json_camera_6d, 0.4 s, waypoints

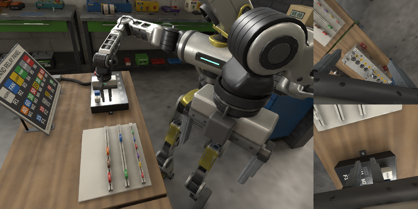R -252 -28 890, -8 78 62, -96 11 -26, 22. L 102 93 326, -8 78 62, 75 45 -48, 110. Base. Camera 634, 8 -78 -62
{"right": {"position": [-0.252, -0.028, 0.890], "rotation": [0.265, 0.621, -0.738, -0.961, 0.106, -0.256], "gripper": 0.022}, "left": {"position": [0.102, 0.093, 0.326], "rotation": [0.654, -0.429, 0.623, 0.752, 0.453, -0.478], "gripper": 0.110}, "base": [0.000, 0.000, 0.000]}

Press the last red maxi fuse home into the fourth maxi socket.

{"right": {"position": [-0.219, 0.065, 0.778], "rotation": [0.264, 0.615, -0.743, -0.961, 0.105, -0.255], "gripper": 0.022}, "left": {"position": [0.102, 0.093, 0.326], "rotation": [0.654, -0.429, 0.623, 0.752, 0.454, -0.478], "gripper": 0.110}, "base": [0.000, 0.000, 0.000]}
